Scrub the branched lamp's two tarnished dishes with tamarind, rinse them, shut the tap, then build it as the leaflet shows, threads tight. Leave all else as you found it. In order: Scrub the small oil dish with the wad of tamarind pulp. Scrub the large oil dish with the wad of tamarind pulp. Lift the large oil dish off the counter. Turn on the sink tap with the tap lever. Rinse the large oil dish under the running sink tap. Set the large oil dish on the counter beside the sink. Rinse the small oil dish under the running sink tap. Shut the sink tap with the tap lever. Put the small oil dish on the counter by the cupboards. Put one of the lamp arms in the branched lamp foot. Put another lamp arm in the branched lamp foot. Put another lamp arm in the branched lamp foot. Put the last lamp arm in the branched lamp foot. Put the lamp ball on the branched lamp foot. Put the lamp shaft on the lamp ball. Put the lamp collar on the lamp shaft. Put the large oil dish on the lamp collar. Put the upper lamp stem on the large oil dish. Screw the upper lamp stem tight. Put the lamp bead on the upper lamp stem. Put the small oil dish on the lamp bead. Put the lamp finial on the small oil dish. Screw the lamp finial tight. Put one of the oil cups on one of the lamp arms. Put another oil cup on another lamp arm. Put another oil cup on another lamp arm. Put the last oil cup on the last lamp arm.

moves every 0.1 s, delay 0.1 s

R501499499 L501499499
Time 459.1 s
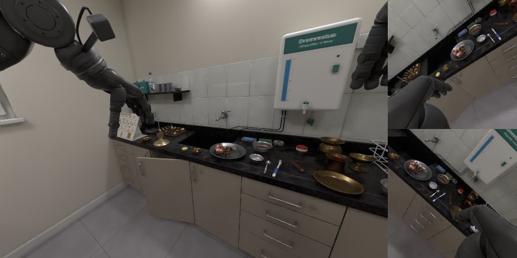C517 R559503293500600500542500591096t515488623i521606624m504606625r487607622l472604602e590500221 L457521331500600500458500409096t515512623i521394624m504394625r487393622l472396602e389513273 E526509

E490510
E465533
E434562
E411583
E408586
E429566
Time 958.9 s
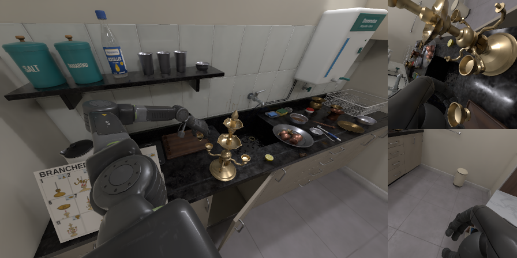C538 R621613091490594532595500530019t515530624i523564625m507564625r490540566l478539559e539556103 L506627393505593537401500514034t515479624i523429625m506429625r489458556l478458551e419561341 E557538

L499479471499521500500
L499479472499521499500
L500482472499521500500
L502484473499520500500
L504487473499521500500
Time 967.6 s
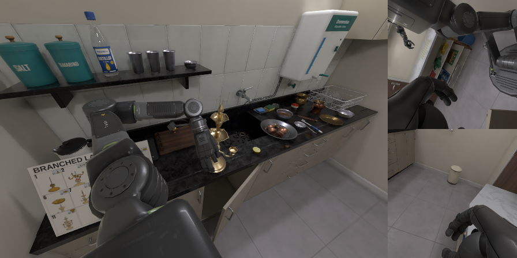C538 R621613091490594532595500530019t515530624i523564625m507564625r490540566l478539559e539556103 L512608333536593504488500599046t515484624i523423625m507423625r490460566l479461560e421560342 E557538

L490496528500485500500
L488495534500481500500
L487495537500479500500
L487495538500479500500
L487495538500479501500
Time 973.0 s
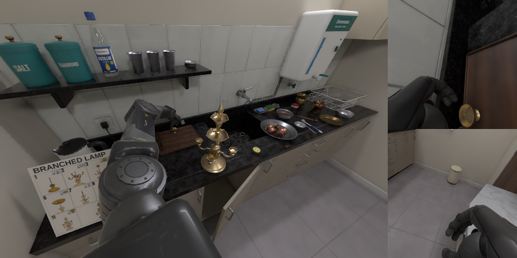C538 R621613091490594532595500530019t515530624i523564625m507564625r490540566l478539559e539556103 L457653450470594515455500411046t515484624i523423625m507423625r490460566l479461560e448569356 E557538

L501519499
L501512500
hold
hold
Lt500497500i500503500m500502500
Lt500495500i500505500m500504500
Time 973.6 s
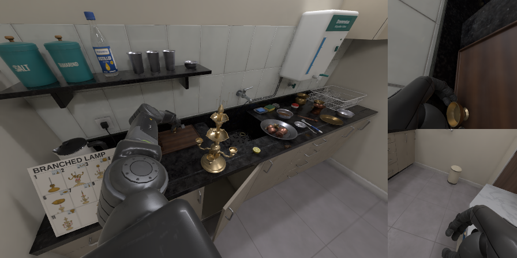C538 R621613091490594532595500530019t515530624i523564625m507564625r490540566l478539559e539556103 L457658449470594515455500411045t515483624i523424625m507423625r490460566l479461560e450572356 E557538

Lt500495500m500504500
Lt500495500i500505500m500504500
Lt500496500i500505500m500504500
Lt500499500i500501500m499500500
Lt500494499i500502500m500501500r500500499l500500499
Lt500490498i500503499m500503499r500500497l501500497
L500500501t501491498
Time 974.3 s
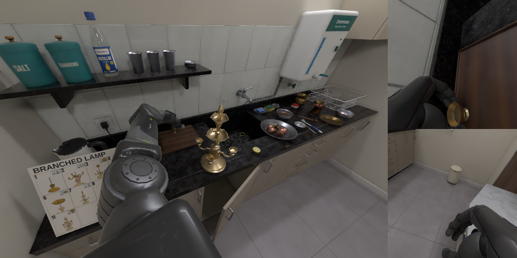C538 R621613091490594532595500530019t515530624i523564625m507564625r490540566l478539559e539556103 L457658449470594515455500411036t515479625i524428626m506427625r490460565l479461559e450572356 E557538

Lt501491499i499506499m500505499r500500497l501500497
Lr500500497l501500497
Lm500505499
Lt500491498r500500497l500500498
Lr500499497l500500498
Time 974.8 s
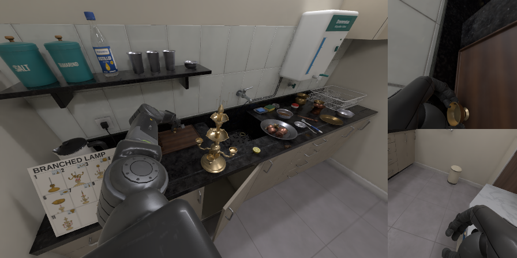C538 R621613091490594532595500530019t515530624i523564625m507564625r490540566l478539559e538556103 L457658450470594515455500411034t515478625i524429626m506428625r490460560l479461554e450573356 E557538

L502493500
L503480500r500499498l500499498
L508468496500501500500
L517461490500504500500
L528459483500507499500t501491498r500499499l500499499
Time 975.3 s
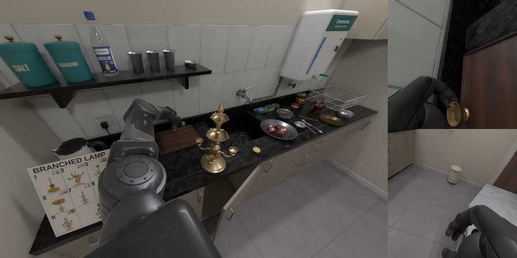C538 R621613091490594531595500530019t515530624i523564625m507564625r490540566l478539559e538556103 L460648448470594516453500412034t515478624i524429626m506428625r490459557l479460552e443564354 E557538

L533457481500508499500
L536457479500508500500
L537458479500509500500r499499499l500499499
L538458479499509500500
L536459479499509499500
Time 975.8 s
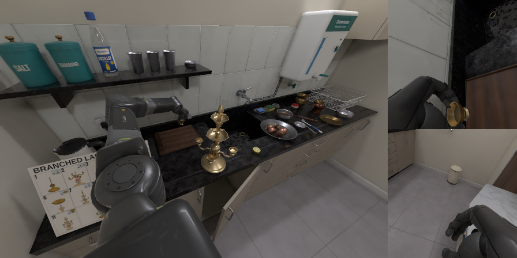C538 R621613091490594532595500530019t515530624i523564625m507564625r490540566l478539559e539556103 L477628438473594520441501419034t515478624i524429626m506428625r490458556l478458551e431559349 E557538

L537459477499509499500
L537460476499510500500
L537460476500510500500
L537462476500510500500
L537463475499510500500
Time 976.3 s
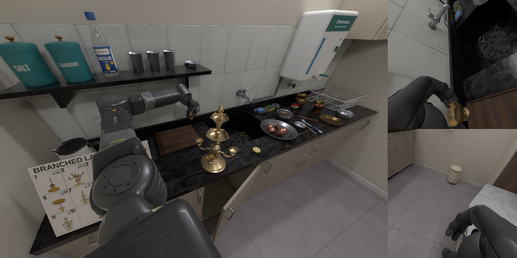C538 R621613091490594532595500530019t515530624i523564625m507564625r490540566l478539559e539556103 L494608427477594525429501429034t515478624i524429626m506428625r490457556l478458551e429558348 E557538

L539463474499510500500
L538463473499510500500
L539464473499511500500
L540465473499511500500
L541466474500511500500
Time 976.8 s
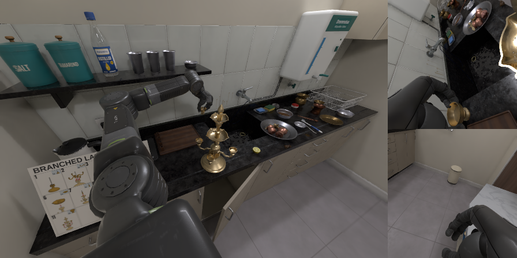C538 R621613091490594532595500530019t515530624i523564625m507564625r490540566l478539559e539556103 L513591414482595527418501443034t515478624i524429626m506428625r490457556l478458551e434556351 E557538

Re500500501 L542467474500511500500e521488509
L542469475500512501500e525486509
L544469475500512501500e527484509
L544471476500512501500e531485509
L545471477500512500500e532485508
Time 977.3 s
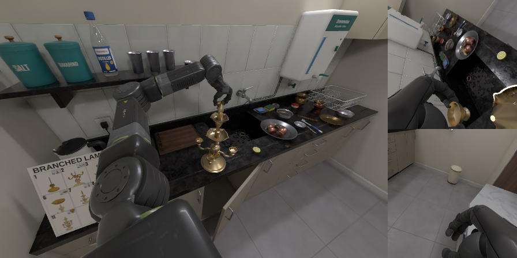C538 R621613091490594532595500530019t515530624i523564625m507564625r490540566l478539559e538556103 L534575401487594531408500460034t515478624i524429626m506428625r490457556l478458551e446550356 E557538

L545473478500513500500e532483506
L540477481500511500500
L531481485500509500500
L520488491500506500500
L509495497
